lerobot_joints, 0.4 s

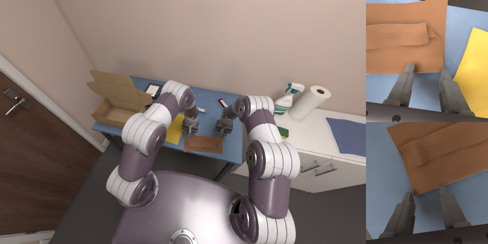R joints -10 51 28 72 0 30 12, 501 -108 847, -1 0 -100, 3 100 0, 40. L joints -15 44 35 78 0 23 13, 460 84 846, 0 0 -100, 4 100 0, 40. Torso joints 772. Base. Camera 14 17 1637, 55 14 -82, 24 -97 0
{"right_j1.pos": -10.4, "right_j2.pos": 51.0, "right_j3.pos": 28.1, "right_j4.pos": 71.8, "right_j5.pos": 0.1, "right_j6.pos": 29.6, "right_j7.pos": 12.1, "right_grip.pos": 43, "left_j1.pos": -14.7, "left_j2.pos": 43.8, "left_j3.pos": 35.3, "left_j4.pos": 77.6, "left_j5.pos": -0.1, "left_j6.pos": 23.2, "left_j7.pos": 12.6, "left_grip.pos": 43, "t1.pos": 772.0, "forward.pos": 0.0, "left.pos": 0.0, "turn_left.pos": 0.0}

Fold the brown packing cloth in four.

{"right_j1.pos": -10.6, "right_j2.pos": 53.9, "right_j3.pos": 28.7, "right_j4.pos": 70.2, "right_j5.pos": 0.1, "right_j6.pos": 27.5, "right_j7.pos": 0.2, "right_grip.pos": 43, "left_j1.pos": -14.2, "left_j2.pos": 47.8, "left_j3.pos": 35.1, "left_j4.pos": 74.7, "left_j5.pos": 0.3, "left_j6.pos": 22.0, "left_j7.pos": 24.0, "left_grip.pos": 43, "t1.pos": 772.0, "forward.pos": 0.1, "left.pos": 0.0, "turn_left.pos": 0.0}
